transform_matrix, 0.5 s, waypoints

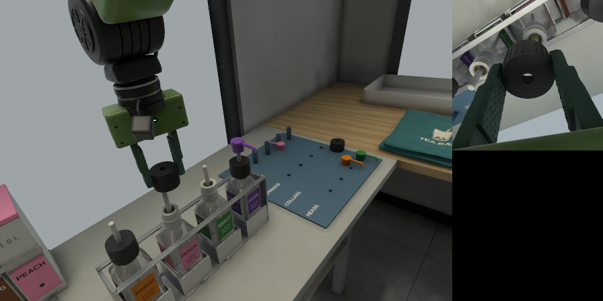R 832 164 250, 0 -1 -100, 2 100 -1, 45. Base. Camera 440 237 500, 78 -39 -49, -51 -85 -13
matrix: -1.000 0.024 -0.005 0.832 0.024 1.000 -0.008 0.164 0.004 -0.008 -1.000 0.250; gripper: 0.045
base: 0.000 0.000 0.000

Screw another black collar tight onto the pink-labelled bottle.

matrix: -1.000 0.025 -0.004 0.832 0.025 1.000 -0.005 0.173 0.004 -0.005 -1.000 0.197; gripper: 0.037
